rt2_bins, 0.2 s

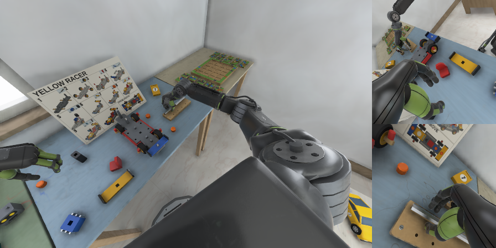R 617 -248 32, 1 -1 -100, 94 34 1, 27, tips 15 26 124, 23 68 125, 6 68 125, -10 40 66, -21 39 59. L 426 269 179, 1 0 -100, -1 100 0, 38, tips 15 -20 124, 23 -73 126, 6 -73 125, -10 -40 66, -22 -39 59. Base. Camera 87 -39 582, 53 -33 -78, -53 -85 0

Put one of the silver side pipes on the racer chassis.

0 128 128 125 127 127 128 184 128 128 128 128 128 128 128 128 128 128 128 128 128 128 128 128 128 128 128 128 128 153 128 128 128 128 128 128 128 128 128 128 128 128 128 128 128 128 128 128
